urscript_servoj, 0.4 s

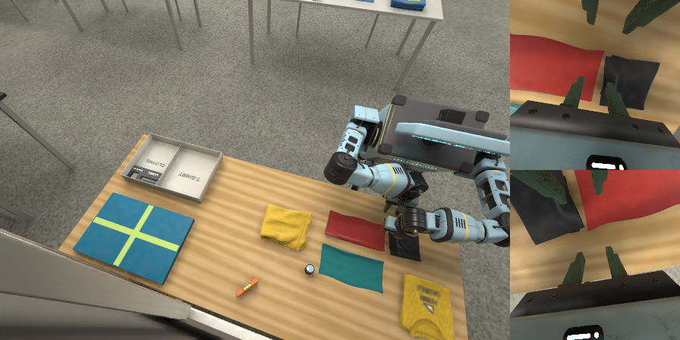R joints 143 16 -99 129 95 -78 111, 348 -24 75, 14 0 -99, -1 -100 0, 39. L joints 128 9 -90 92 103 -92 -97, 447 -25 74, -15 0 -99, 1 100 0, 40. Torso joints 312. Base. Camera 967 -438 1136, -51 -19 -84, -32 95 -2
servoj([2.4895, 0.2878, -1.7290, 2.2461, 1.6586, -1.3688, 1.9413]) # right
rq_move(164) # right
servoj([2.2318, 0.1598, -1.5623, 1.6131, 1.7958, -1.6107, -1.6959]) # left
rq_move(162) # left
set_torso([0.312])
set_base([0.000, 0.000, 0.0000])

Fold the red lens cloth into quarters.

servoj([2.4889, 0.2857, -1.7292, 2.2431, 1.6592, -1.3691, 1.9402]) # right
servoj([2.2313, 0.1617, -1.5623, 1.6135, 1.7959, -1.6105, -1.6976]) # left
set_base([0.031, -0.062, 0.0015])
